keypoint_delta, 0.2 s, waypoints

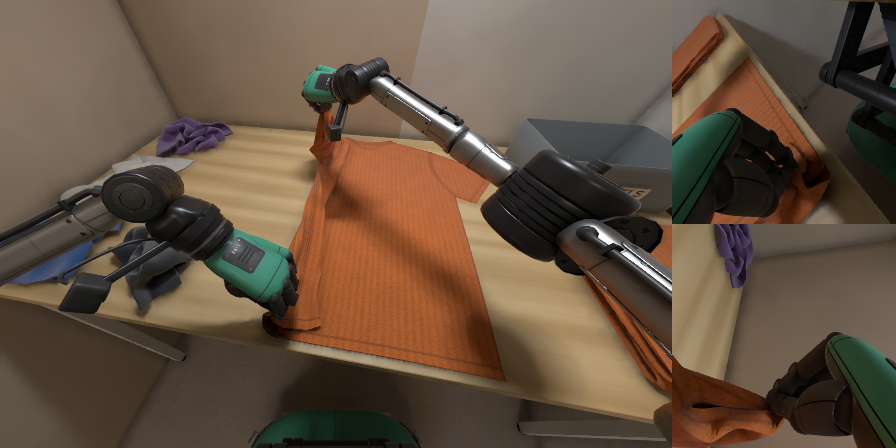R -36 233 622, 6 67 74, -91 -28 31, 0, tips 15 48 123, 22 53 126, 2 50 127, -12 47 122, -28 49 109. L -100 346 139, 2 100 0, -95 1 31, 0, tips 15 -53 118, 23 -59 126, 4 -48 121, -12 -49 122, -28 -52 109. Base. Head 0 34. Camera 401, 0 74 67, 100 0 0

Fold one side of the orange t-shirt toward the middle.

R526505499515506490516507493t506538475i497474486m503485491r500501500l500501500 L503502499t505475483i497528487m500504498r500500500l500500500 B500500500
